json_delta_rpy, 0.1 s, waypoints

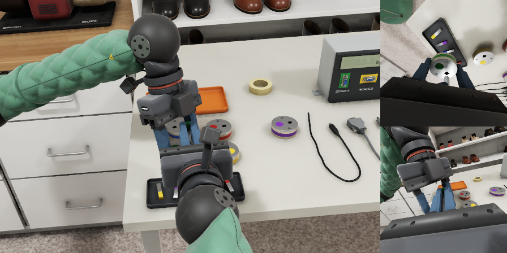R 491 598 150, -19 98 0, 98 19 0, 7. L 476 597 102, 18 -25 -95, 63 77 -8, 59. Camera 552 14 585, -8 80 -59, 100 6 -5

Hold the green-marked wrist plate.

{"right": {"position": {"x": -0.4, "y": -1.0, "z": -7.8}, "grip": 0.00}, "left": {"position": {"x": -0.8, "y": 0.4, "z": 0.6}, "grip": 0.45}}
